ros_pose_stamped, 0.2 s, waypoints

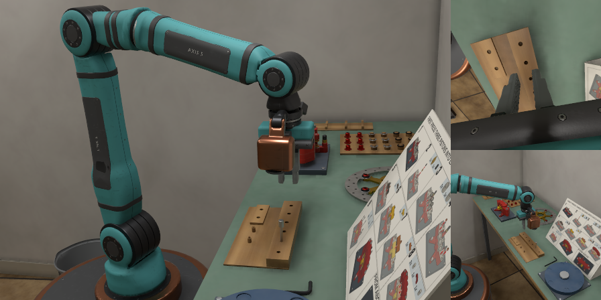R 534 -225 108, 0 1 -100, 99 -17 0, 20. Camera 550 -1178 505, -15 94 -32, 99 12 -9
pose: {position: {x: 0.5343, y: -0.2250, z: 0.1075}, orientation: {x: -0.765, y: -0.644, z: -0.002, w: 0.004}}
gripper: {position: 0.0196}

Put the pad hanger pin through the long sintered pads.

pose: {position: {x: 0.5254, y: -0.2941, z: 0.1001}, orientation: {x: -0.727, y: -0.686, z: 0.002, w: -0.001}}
